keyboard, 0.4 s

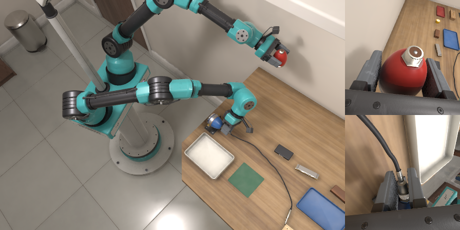R 45 1333 610, -49 78 -40, -56 -63 -54, 18. L 296 1068 810, 75 35 -56, -60 1 -80, 60. Camera 1396, -14 87 47, 99 16 0

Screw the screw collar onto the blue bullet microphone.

R> r1 w1 k5 j5 x18 L> x10
